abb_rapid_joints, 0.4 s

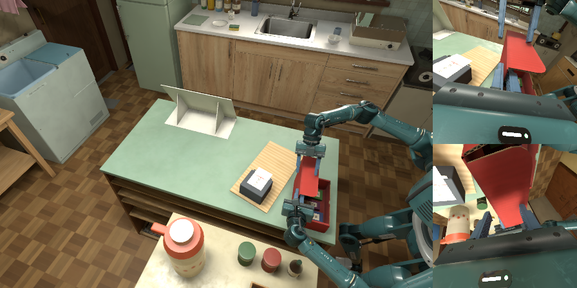R joints 100 20 -86 64 -59 83 -41, 543 -20 1098, -10 50 -86, -99 2 13, 60. L joints 66 35 -61 70 -37 66 -76, 557 64 1053, -4 -98 -18, -100 4 4, 8. Torso joints 388. Base. Camera 721 681 1945, 20 -65 -74, -96 -29 -1
T_ROB_R: MoveAbsJ [100.3,20.4,-86.0,64.5,-58.8,83.5,-40.9], vmax, fine, tool0;
T_ROB_R: g_MoveTo 60.3;
T_ROB_L: MoveAbsJ [66.4,35.4,-61.4,69.8,-37.4,66.2,-75.8], vmax, fine, tool0;
T_ROB_L: g_MoveTo 7.9;
Set_torso [388.1];
Set_base [0.0,0.0,0.0];

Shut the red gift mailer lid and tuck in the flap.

T_ROB_R: MoveAbsJ [98.9,19.3,-86.2,62.1,-57.2,85.6,-41.0], vmax, fine, tool0;
T_ROB_R: g_MoveTo 45.9;
T_ROB_L: MoveAbsJ [66.6,35.6,-61.5,69.8,-37.6,65.6,-75.2], vmax, fine, tool0;
T_ROB_L: g_MoveTo 0.0;
Set_base [0.0,0.1,0.0];
